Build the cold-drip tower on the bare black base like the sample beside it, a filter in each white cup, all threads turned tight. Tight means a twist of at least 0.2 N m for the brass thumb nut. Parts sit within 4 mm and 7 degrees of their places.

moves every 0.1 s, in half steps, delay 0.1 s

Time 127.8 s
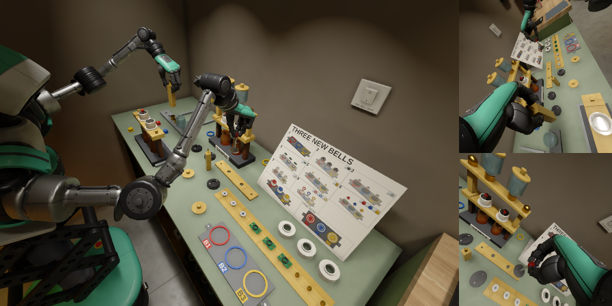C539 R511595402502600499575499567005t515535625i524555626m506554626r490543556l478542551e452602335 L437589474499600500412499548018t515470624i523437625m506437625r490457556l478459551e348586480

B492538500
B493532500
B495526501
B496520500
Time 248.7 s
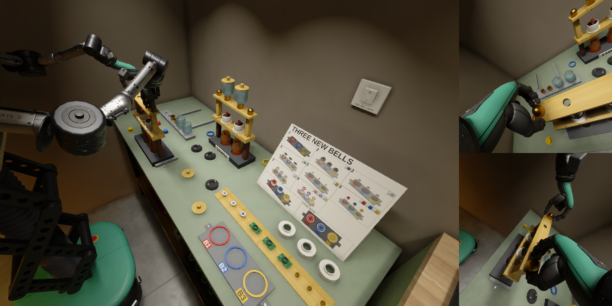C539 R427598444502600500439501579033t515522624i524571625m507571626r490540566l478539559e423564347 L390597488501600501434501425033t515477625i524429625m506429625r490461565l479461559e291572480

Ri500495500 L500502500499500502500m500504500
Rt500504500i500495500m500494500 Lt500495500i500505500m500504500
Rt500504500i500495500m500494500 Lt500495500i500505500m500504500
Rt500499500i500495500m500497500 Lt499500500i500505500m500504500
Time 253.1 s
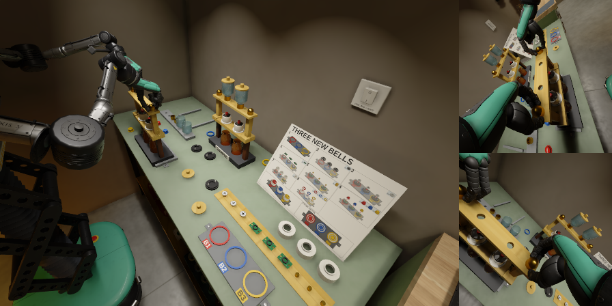C539 R427598444502600500556499583023t513528624i524568626m507564624r491540558l479540553e422569341 L390597488499600501408499539024t515473625i523434625m506434625r490460559l478460554e290567482

R500500500499388502500i500502500m500506501r500500504l501498503 L501500498501392498500t500504500i500497500
R502500501499388502500t501496500r500499503l500499505 L503500499499390497500i500498500
R502500501499388502500r499500502 L503500499499388497500r500500502l501500502e536516496
R500500500501402503500t501499500r499500502l500500503 L500498500501404498500r500500502
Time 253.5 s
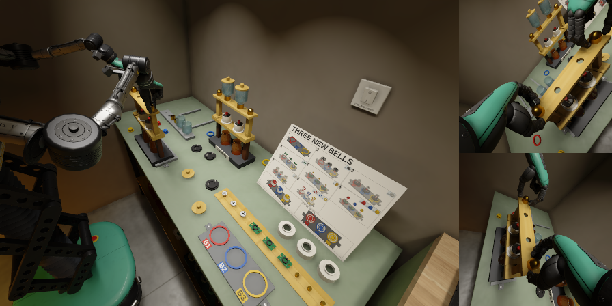C539 R427598443503600499480502598032t514523624i524571626m507570625r491540562l479538556e424566339 L390597488500600500408500461032t515477624i523430625m506429625r490460561l478460555e285567482

R497498501501444503500r500500502 L500498500500446500500r500500502
Rr500500502l500500502 L500500500499482502500r500500502l500500502
Rr500500502 Lr500500502
Lr500500502l500500502
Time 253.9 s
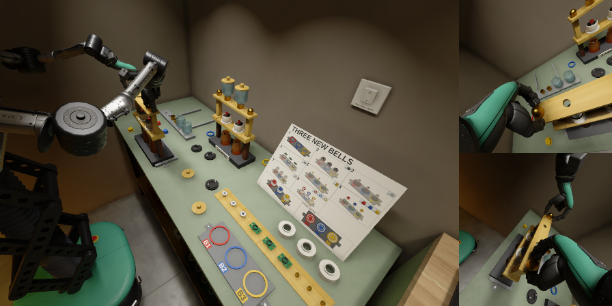C539 R427598444502600500439501579033t515523624i524571626m507570625r490539564l479539559e423564347 L391597488500600500434501425033t515477624i523430625m506429625r490460563l479461557e291569481

R501500498r500501501 Lr500500502
Rt500501500i500497500m500498500r500501501 L500500500t500499500i500501500m500501500
Rt500504500i500494500m500495500 Lt500495500i500505500m500504500
Ri500494500
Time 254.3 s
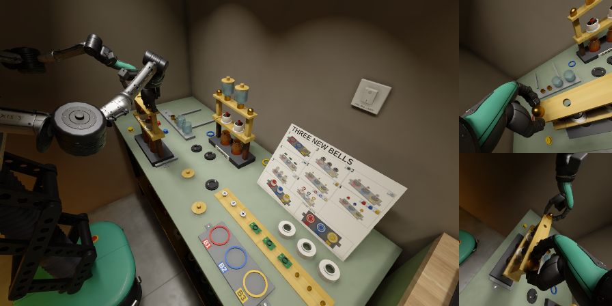C539 R427598444502600500439501580032t515523624i524570626m507570625r490540565l478539560e423564347 L390597488500600500434500425032t515477624i523430625m506429625r490460566l479461559e291569481

Rt500504500i500494500m500495500 Lt500496500i500505500m500504500
Rt500504500i500494500m500495500 Lt500496500i500505500m500504500
Rm500495500 Lt500496500i500505500m500504500
R500500500500504500500t500499500i500498499m500499500 L500500500500504500500t500501500i500500499m500504500
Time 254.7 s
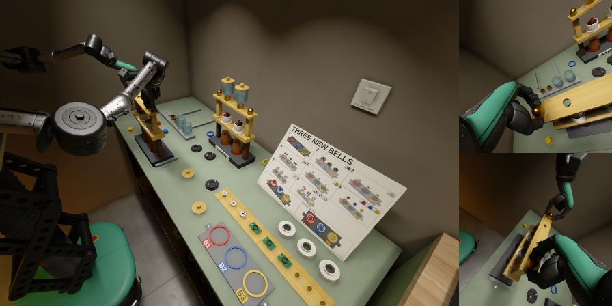C539 R427598444502600500439501580022t515527624i524564626m507564625r490540566l478539560e423564347 L390597488500600500434500425023t515472624i524435626m506434625r490460566l479461559e291569481

R502500501500538500500t500505499i499496499m499499499l501500499 L500500500500538500500t500499499i500502499m500499500
R503500499501582498500t501510497i499495498m499497498r500500497l501500497 L498500499499582502500t500494498i500503499m500501499r500499499
R499500497501606498500t502513497i499494498m499496498 L498498499500606500500t501489497i499506499m500502499r500500497l500500498
R498500499503612499500r500500497 L498498499501610498500t501488497i499507498m500505498l501500497
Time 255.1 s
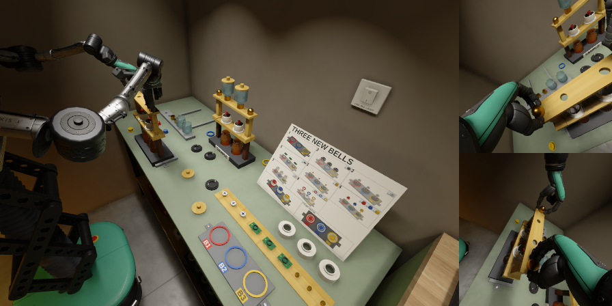C539 R427598444502600499465502594020t514527624i524562626m506563625r490540565l479539559e424566342 L390597488499600500415499447021t515472624i524436625m506435625r490460566l479461559e286567482

R500498500502612501500i499493498m500495498r500500497l501501497 L499498502500608500500r500500497
R502498501502610501500 L501498503500608500500r500500497l501499498
R503498503502612501500r500500497 L503498503498610499500t500490498r500500497l500500498
R501498503503614499500l500500498 L502498501498612499500
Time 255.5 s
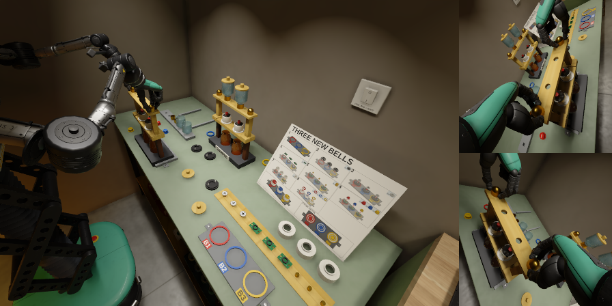C539 R427598443502600499542500591019t514528624i524562626m506563625r490540561l479540555e423568338 L390597488499600501403499523019t516470624i524436625m506436624r490460562l479460556e287565482

R500498500501586498500t501505499i499497499m500498499r500500499l500500499 L501498498498586499500t500495499i499503499m500502499r500500499
R500498500500540500500t500499500i500501500m500501500r500500501l500500501 L499498497500540500500t500500499i500499500m500499500r500500502l500500501
R501498498498480499500 L499498497500480500500t500501500r500500502
R499498497498426499500t500498500i500502500m500502500 L499498497502426501500t500502500i500499500m500498500
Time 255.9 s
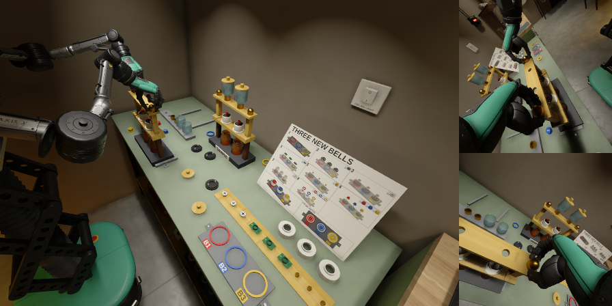C539 R427598444502600500585498552020t514528624i524563626m506563625r490540560l479540554e420570348 L391597489500600500432500573020t516471624i524435625m506436625r491460561l479460555e299566482

R499498497498396499500t500498500i500502500m500502500 L498498499500398500500t500502500i500498500m500498500
R499498497498390499500t500497500i500503500m500504500 L498496499501392498500t500503500i500497500m500497500
R500500500499388502500t501496500i500507500m500506500r500500502l500500502 L501498498501392498500i500497500m500497500
R500500500499388502500t501498500l500499502 L501500498499392497500
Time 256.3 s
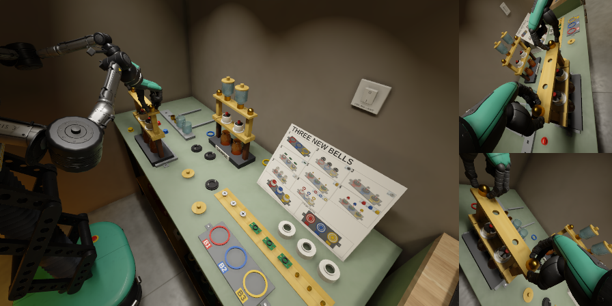C539 R427598443503600499537500593025t514525624i525565626m506566625r490540561l479540555e423568338 L390597488499600501402499517025t516474624i524433625m506433625r491460562l479460556e286565482

R502500501501388503500t501506500i499493499m500496500r500500505l500499504 L501500498499390497500t499496500i500505500m500504500r499499504l500501504
R499500502501386503500t501506500i499494499m500496500 L501500498501388498500i500505500m500504500e537516497
R497500501501406503500t500505500i499494499m500496500 L503498499501408498500i500505500
R497498501502450501500t500499500i500501500m500495500 L502498501500450500500t500499500i499505500m500499500r500500501
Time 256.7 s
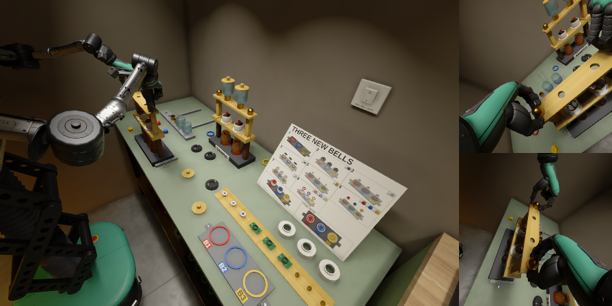C539 R427598443502600499458502591023t515527624i524565625m506566625r491540565l479539559e423566343 L390597488500600500419500441023t515472624i524435625m506434625r490460565l478461559e287567482

R500498500 Lt501500500i499501500m500500501
Rm500495500 Lt501495499i499502499m500502499r500500499l501500499
Rt500505499i500499500m500500499r500500499 Lt501491498i499503499m500504499r500500497l501500497
Rt500508498i500498499r500500497l500501498 Lt501495499i500502499m500502499
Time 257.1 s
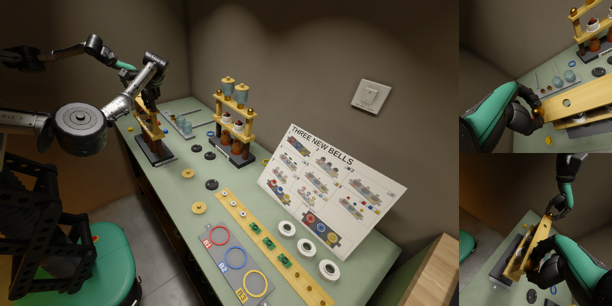C539 R427598444502600500439501579023t515525624i524565625m506563626r490540566l479539560e423565347 L390597488500600500434500425022t515472624i524437626m506434625r490460566l478461560e291568481

R502500501500522500500t500507499l501500497 L500500500500522500500t501495499r500500497l501500497
R502500501500566500500m500498499r500500497l501500497 L500500500500566500500t501494499i500503499m500503499r500500497l501500497
R501498498500600500500i499497500m500496499r500500497l501500498 L498498499500598500500t500493498i499504499
R496498499501610498500t502506499m500495499l500500498 L496498500500608500500t500492498m500504499r500500497l500500498
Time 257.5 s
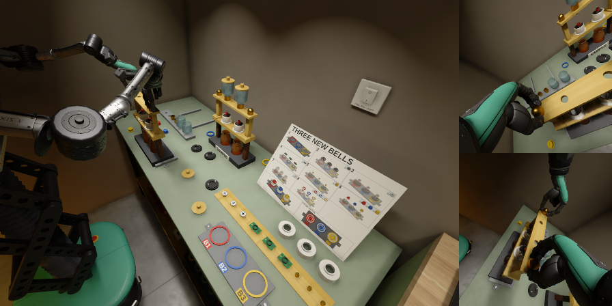C539 R427598444502600500458501591021t514529624i524564625m506565625r491540563l479539557e423566343 L391597488499600500420500441020t516471624i524437625m506434625r490460562l479461556e287567482

R497498501503610499500t502508498i499496499m500494498r500500497l500500498 L499498502500610500500t499491498i499505499m500505499r500499497l500500498
R501498503502610501500t502509498l500500498 L501500503500610500500l500499498
R504498501502612501500t502511498i499496499r499500497l501501498 L501500503498610499500t499490497i499506498r500499497
R502498501502614501500l500501498e484504554 L502500501498612499500l500499498
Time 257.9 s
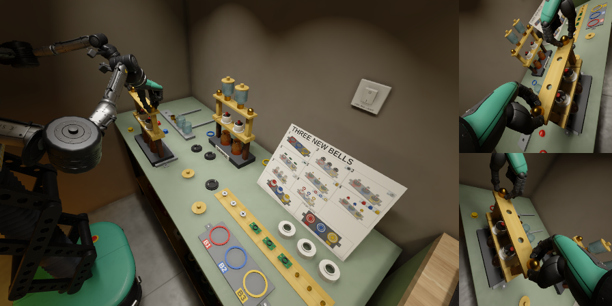C539 R427598443502600499535500594020t514529624i524564625m506564625r491540560l479539554e424568338 L390597488499600501401499516019t516470624i524437625m506435625r490459559l479461553e286564483

R500498500503602499500t501507498i500497499m500496498r500500499l500500499 L501500498500600500500t499494498i500504499m500503499r500500499l500500499
R500498500501560498500t500501500i500499500m500499500r500500501l500499501 L501500498500558500500t500499500i500501500m500501500r500500501l500500501
R500498500498506499500t500499500i500501500m500501500 L500500500500506500500t500501500i500499500m500499500
R501498498496446499500t500498500i500502500r500500501 L498498499500446500500t500501500i500498500m500498500
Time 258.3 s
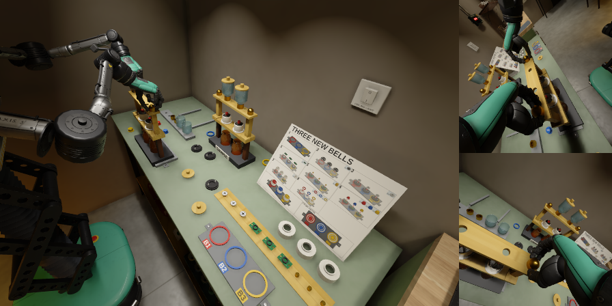C539 R427598444502600501585498553020t514529624i524564625m507564625r490540559l479539553e420569347 L391597488500600500431500573019t516471624i524437625m506435625r490459557l478460552e299565482

R499498497498406499500t500498500i500502500m500502500 L498498499500406500500t500502500i500497500m500497500
R499500497497390501500t500497500i500503500m500503500 L498498499501392498500t500502500i500497500m500497500
R498500499499388502500t500497500i500503500m500504500 L499498497501392498500t500505500i500493500m500496500r500500502l500500501
R502500501499388502500t500497500i500503500m500504500r500500502l500500502 L501498498501392498500t500504500i500495500r500501504l501501503e472510494
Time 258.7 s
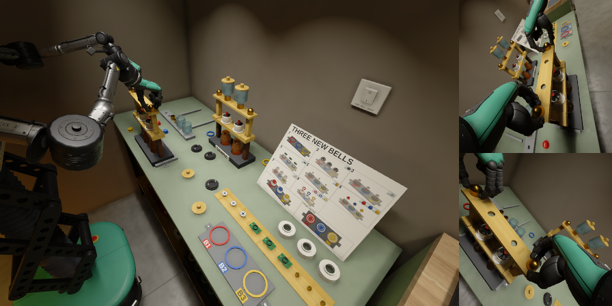C539 R427598443502600499544500590025t514526624i524566625m507566625r490540560l479539554e423568339 L390597488499600501403499525025t516473624i524434625m506432625r490459558l478460553e287565483

R502500501499390502500i500502500l500500503 L503498499499392497500r500501504l501502503
R500498500501390503500t501499500i500502500m500502500l500500503 L503500499499390497500r500500504l501501503
R498500499501394503500r500500502l500501503 L500500500500394500500r500499503l500500502
R497498501501430503500r500500502l501500502 L500498500500430500500r500500502
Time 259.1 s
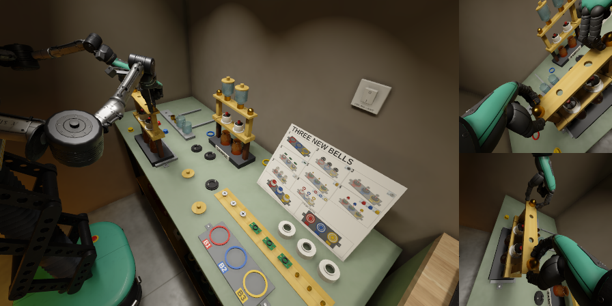C539 R427598443503600499467502594031t514524624i524570625m507570625r490540562l478539557e424565341 L390597488500600500414500449033t515477624i524429625m506429625r490460563l479462557e286567481

R499498502502472501500r500500502 L500498500500472500500r500500502l500500502
Rr500500502l500500501
R499498497500500500500l500500501
Rr500500502 Ll500499501
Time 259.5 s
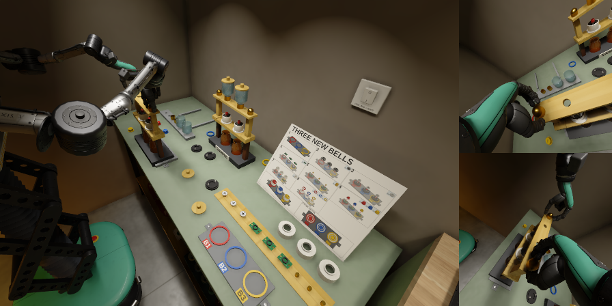C539 R427598444502600500439501579032t515523624i524570625m507571625r491540564l479539559e423564347 L390597488500600500434501425033t515477624i524429625m506429625r490460565l479462559e291570480

R500500500t500502500i500498500m500497500 Lt500499500i500502500m500502500
Rt500505500i500496500m500495500 Lt500496500i500505500m500505500
Ri500496500m500495500 Lm500505500
R500500500500502500500t500505500i500496500m500495500 L500500500500502500500t500496500i500505500m500505500
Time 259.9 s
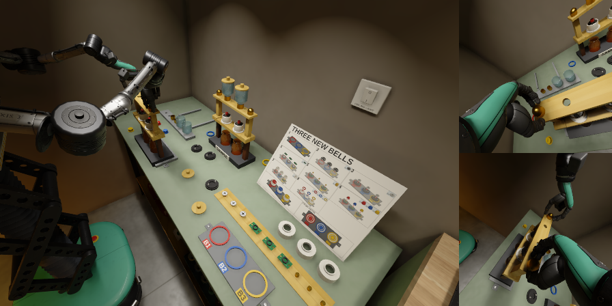C539 R427598444502600500439501579028t515525624i524569625m507568625r491540566l479539560e423564347 L390597488500600500434500425030t515476624i524431625m506431625r490460566l479461560e291570480

Rt500504500i500496500m500495500 Lt499497500i500505500m500505500
R500500500500502500500t500499500i500496500m500495500 Lt499497500i500505500m500505500
R500500500500504500500i500495500m500500499 L500500500500504500500t500501500i500505500m500500499
R500500500500522500500i500495500 L500500500500522500500t500495499i499502499m500502499l500500499
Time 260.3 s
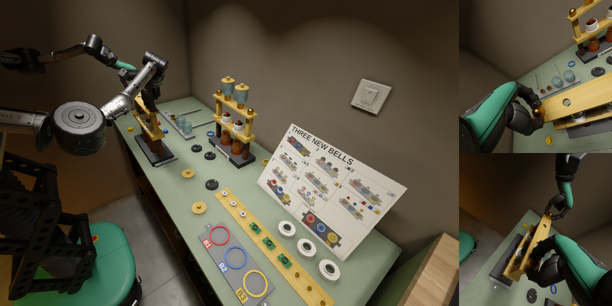C539 R427598444502600500440501580022t515527625i524564625m507564626r491540566l479539560e423564347 L390597488500600500433500425022t515473624i524437626m506436626r490460566l479461560e291570480

R501500498500544500500t500502499i500499500m500498499 L498500499500542500500t501488497i499504499m500505498r500500497l500500497
R501498498500556500500t500509498i499498499m500495499r500501499l500500499e511502459 L498498499500554500500t501484496i499504498m500507498l501500497
R501498498501558498500t501513497i499496498m499493498r500500497l500500497 L500498500500556500500t501484495i499507497m499507497
R500498500501558498500t501513497i499495498m499492498l501500497 L500498500500558500500m499508497r500500497l501499498
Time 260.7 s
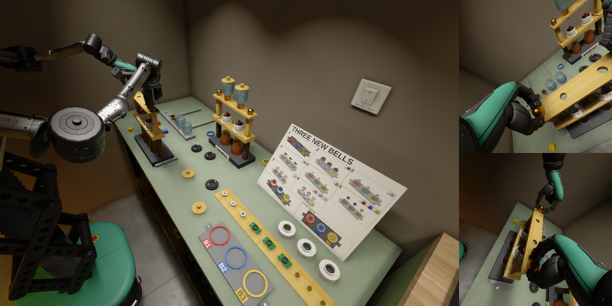C539 R427598444502600500463501593020t515527624i524562625m507564625r491540566l479539559e424565341 L390597488500600500416500445019t516471624i524437625m507436625r490460564l479461557e286568481

R500498500502558501500t502513497m499492497r500500497 L499498502500556500500l500500498
R500498500502558501500r500500497l501501497 L500498500500556500500r500500497l500500498
R500498500500558500500m500492497 L500498500500556500500t499488496i499507498m500507497r499500497l500500498
R500498500500558500500t501513496i499495498r499500497 L500498500500556500500t498490498i499506499m500506498l500499498
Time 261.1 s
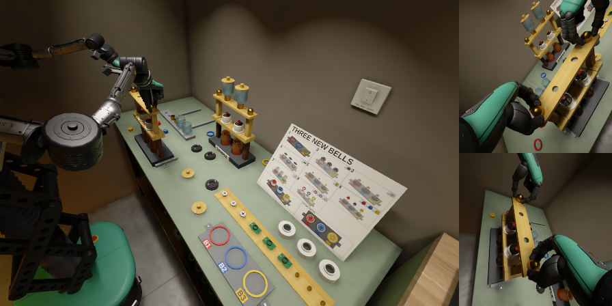C539 R427598444502600500505500600018t515529624i524561625m506563625r491540562l479539556e425565336 L390597488499600500401500484018t517470624i524437625m506437625r491460561l479460555e284566482

R500498500500558500500m500491496r499500497l500500498 L500498500500556500500i499505499r500499497l500499498
R500498500502558501500t501514496i499494498l500500498 L498498499500558500500t498491498m500505498r500499498l500499498
R500498500502558501500r500501498l500500498 L498498499500558500500r500499498l500499498
R500498500500558500500l500501498 L498500499500556500500r500499499
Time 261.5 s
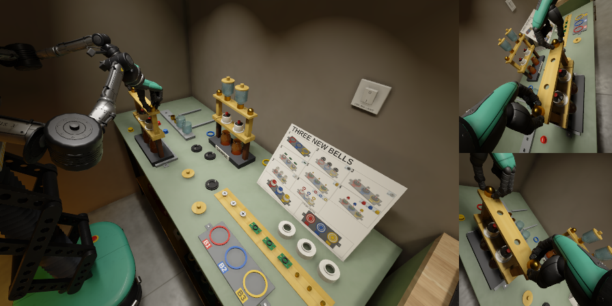C539 R427598444502600500545499589018t515529624i524561625m507563625r490540559l479540553e424566338 L390597488500600500403500526019t516471624i524437625m506437625r490459557l478459552e287566482

R500498500500556500500t501515496m499490496r500501499e492498533 L500500500502556501500
R501498498500556500500r500501499 L500500500502558501500
R501498498500556500500r500501499l500501499 L500500500500554500500r499499499
R500498500500538500500t501516495 L500500500500536500500
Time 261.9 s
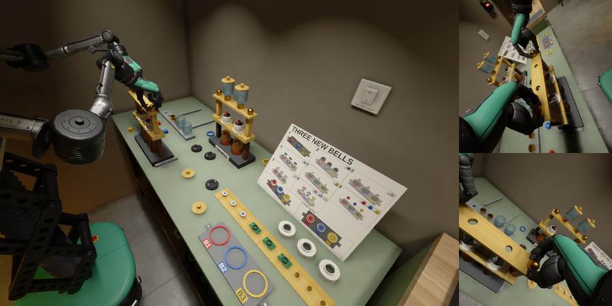C539 R427598444502600500577499563018t515529624i524561625m506563625r490541557l478541551e422567345 L390597488500600501422500563019t516471624i524437625m506437625r490458556l478458551e296567482

R498498499
Rr499502499
L499500497
hold
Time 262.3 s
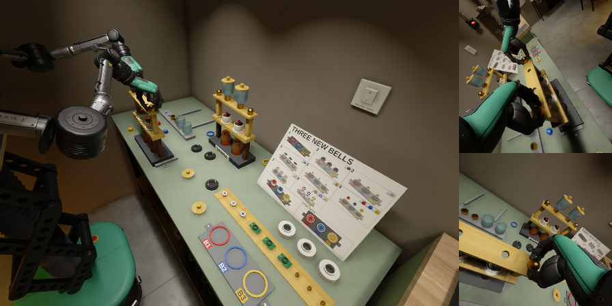C539 R427598444502600500587498550018t515529624i524561625m506563625r490542556l478542551e421568349 L390597488500600500433500574019t516471624i524437625m506437625r490458556l478458551e300566481

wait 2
R500496500
hold
Lt498490497r500499500
hold
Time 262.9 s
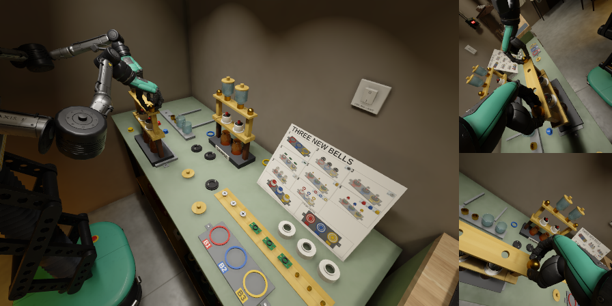C539 R427598444502600500587498550018t515529624i524561625m506563625r489543556l478542551e421568349 L390597488500600501433500574019t516471624i524437625m506437625r490458556l478458551e300566481

hold
Rt500509498i499497499m500494498 Lt499495499i500502500m500503499
Rt500501500i500499500m500499500 Lt500499500i500501500m500501500r500501500
Rt500499500i500501500m500501500 Lt501501500i500499500m500499500
Rt500499500i500502500m500502500 Lt500501500i500498500m500498500
Rt500499500i500502500m500502500 Lt500502500i500497500m500498500
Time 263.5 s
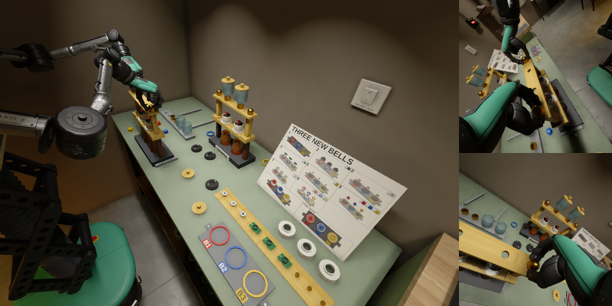C539 R427598444502600500587498550021t515527624i524562625m506565626r489543556l478542551e421567349 L390597488500600501433500574022t515473624i524436625m506435625r490458556l478458551e300566481

Rt500498500i500503500m500503500 Lt500503500i500497500m500497500
Rt500495499i500506500m500506499r500499502l500499501 Lt500505500i500495500m500495500r500501502l500501502
Rt500495499i500506500r500498506l501498505 Lt500503500i500495500r500501506l500501503
Rt500497500i500505500r500499504l500498504 Lt500502500r500501506l501503504
Rm500501500r501497504l501499506 Lr500501503l501501505
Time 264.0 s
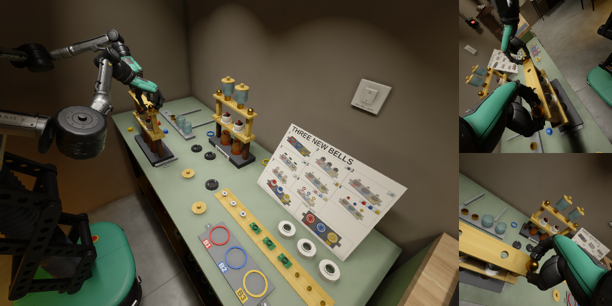C539 R427597444502600500587498550031t515523624i524568625m506570625r490542558l478541552e421567349 L390597488500600501433500574031t515477624i524431625m506430625r490459558l478459553e300566481

R498500499500482500500r501498504 L500498500500484500500r500500502
R500500500498448499500t500501500l501500504 L500498500500448500500r500500502l500500503e453498506
R501498498498420499500t500501500r500500502 L497498501500420500500r500500502
R499496497500408500500r500500502 L498498499500410500500r500500502l500500502
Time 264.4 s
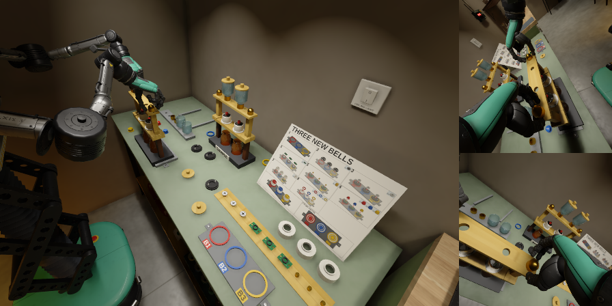C539 R427598444502600499577499564034t515522624i524570625m506571625r491539564l479540558e422567345 L391597488500600501422499562032t515477624i524429625m506429625r490459563l478461558e296566482

R499498497500406500500 L499496497501410498500r500500502
R500500500500406500500r500501501e510486474 L501498498499410497500r500500502
R500500500499404502500r499501501 L500498500499408497500
R500500500499404502500 L500500500499408497500
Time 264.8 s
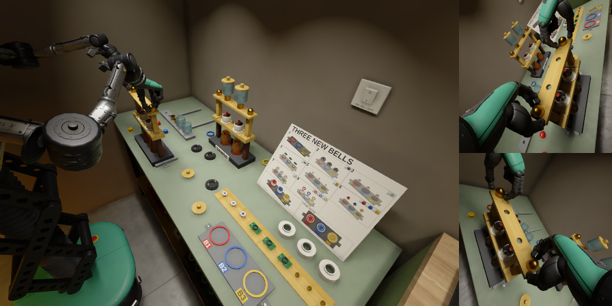C539 R427598443503600499521500598033t515523624i524570625m506571625r491539565l479540559e425565337 L390597488499600501400499501033t515477624i524429625m506429625r490460565l478461560e284565482

R497500501501406503500 L501500498500408500500
R497500501501406503500 L503500499500408500500
R498498499501424503500 L502498501500424500500
R500498500502460501500 L500500500500460500500
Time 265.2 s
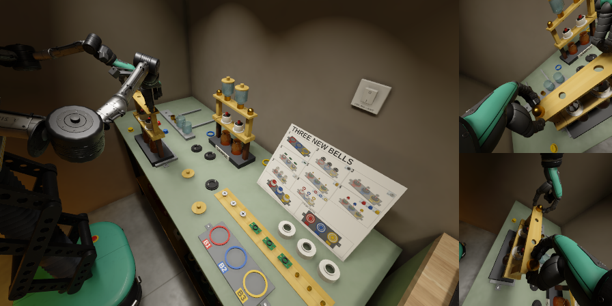C539 R427598443502600499454502589033t515523624i524570625m506571625r490540566l479540559e424563343 L390597488500600501421500438033t515477624i524429625m506429625r490460566l478461560e287568481

R500500500500488500500
hold
hold
hold
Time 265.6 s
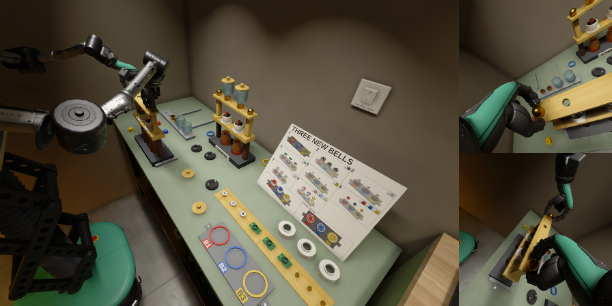C539 R427597444502600500439501579033t515523624i524570625m506571625r490540566l479540559e423563347 L390597488500600501434501425033t515477624i524429625m506429625r490460566l478461560e291569481

hold
R503502499
hold
hold
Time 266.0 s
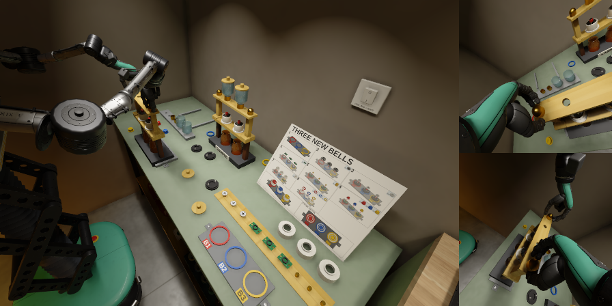C539 R427598444502600500439501579033t515523624i524570625m506571625r490540566l479540559e423563347 L390597488500600501433500425033t515477624i524429625m506429625r490460566l478461560e291569481

hold
Rt500504500i500496500m500496500 Lt500495500i500505500m501505500
hold
Rt500504500m500495500 L500500500500502500500i500505500m500505500
R500500500500502500500t500504500i500496500m500495500 Lt500496500i500505500m500505500
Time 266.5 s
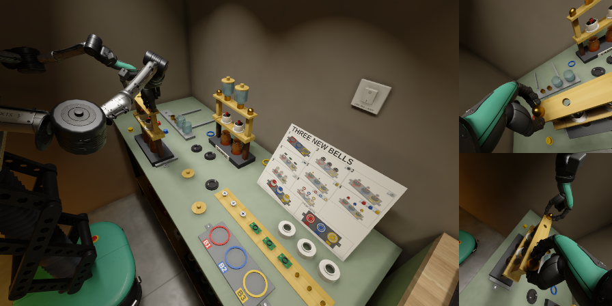C539 R427598444502600500439501579027t515525624i524568625m506568625r490540566l479540559e423563347 L390597488500600501433500425026t515474624i524433625m507433625r490460566l478461560e291569481

Rt500504500 Lt500496500i500505500m500505500
R498500499500506500500t500504500i500496500m500495500 L500498500500504500500t500501500i500505500m500500499
R498500499501524498500t500499500i500496500m500501500 L500498500500524500500t500496499i499502499m500502499
R500500500501546498500t500502500i500501500m500499500 L500500500500544500500t501489497i499504498m500505498r500500498l501500498
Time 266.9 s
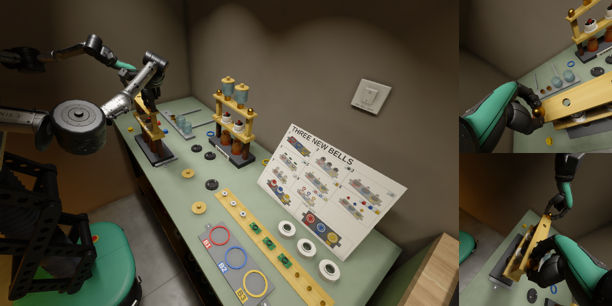C539 R427598444502600500441501581021t515528625i524564625m506564625r490540566l479540559e423563346 L390597488500600501432500427021t515473625i524437626m507436626r490460566l478461560e291569481

R500500500500556500500t501509498i499499500m500497499r500500499l500500499 L498498499500554500500t501482495i499506498m499508498r500500497
R500498500500558500500t501515496i499496498m499493497r500500497l500500497 L498498499500556500500t500483495i499508498m499508497l501500497
R500498500500558500500t502517494i499492497m499491496 L500498500500558500500t500483495r500500497
R500498500502558501500t502516495m499490496r500500497e506494479 L499498502500556500500i499509497m500509497r500500497l501500498
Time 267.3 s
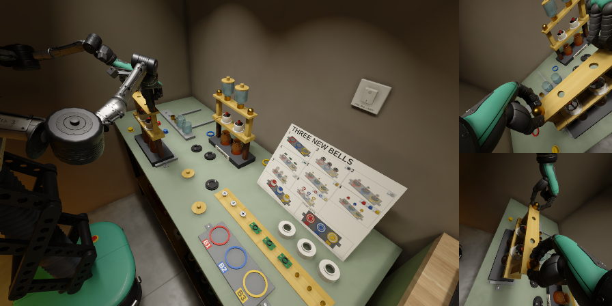C539 R427598444502600500474501597020t515530624i524564625m506565626r490540565l479540558e425564339 L390597488500600501410500456018t517470624i524437625m506437625r490460563l479461558e285567482

R500498500502558501500i499492498m500490496r500500497l501501498 L499498502500556500500t499484495l501500498
R500496500501558498500l501501498 L500498500500556500500r500500497l500500498
R500496500500558500500r500500497l501501498 L500498500500556500500
R500496500502558501500r500501497l500500498 L498498499500556500500r500499497l500500498
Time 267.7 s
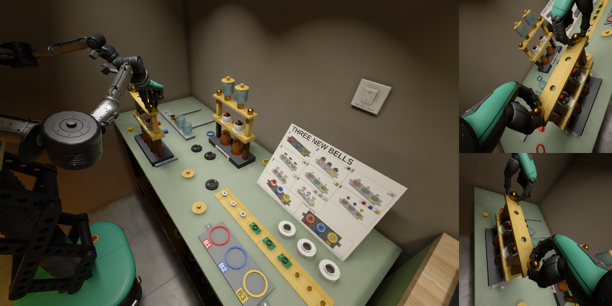C539 R427598444502600500516500599018t515530624i524563625m506564625r490540561l479540555e425564336 L390597488500600501400500496018t517470624i524438625m506437625r490460560l479460555e284565482

R500498500502558501500 L498498499500558500500t499485496i498507498m500507497l500499498
R500498500500558500500r500501497l500500498 L500498500500558500500t498487496i498506498r500499498l500499498
R500496500500558500500 L500500500499556502500t497489497i499505499m500506498r500499498l500499498
R500496500500554500500 L499500497499554502500t496487496i499507498
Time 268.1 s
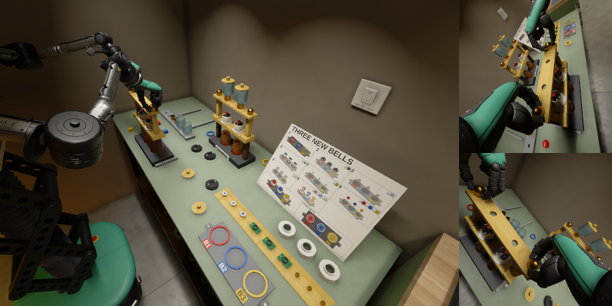C539 R427598444502600500555499584018t515530624i524562625m506564625r490541558l478541553e424565339 L390597488500600501407500537018t518470624i524437625m506437625r490459558l479460553e289566482

R500498500500542500500r500501499l500501499 L499500497500542500500t496485495i499508497m500507497r499499499l500499499
R500498500500528500500 L499500497500528500500t495484495i499509497r499498499
R498498499500488500500 L498498499500490500500m500507497
Rr500502499 Lt494484495
